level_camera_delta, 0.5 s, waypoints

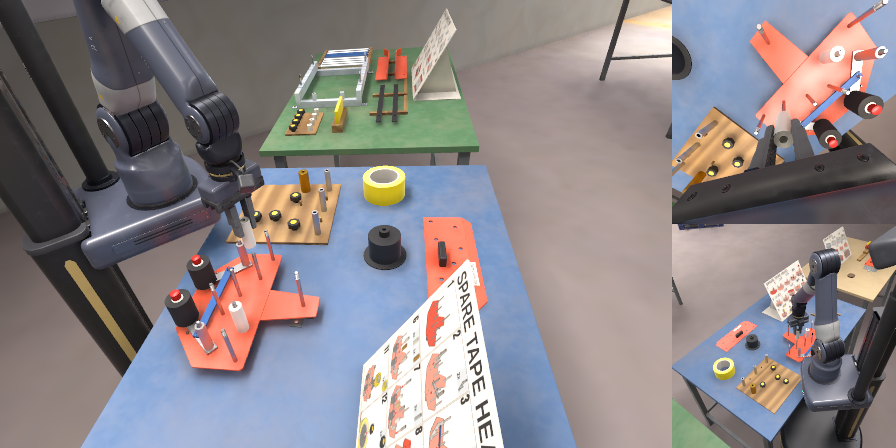R -224 461 616, 1 100 0, -61 0 -79, 22. Base. Camera 625, -6 61 79, 100 9 0

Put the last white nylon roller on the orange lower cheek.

R501540500500500500478 B500500500
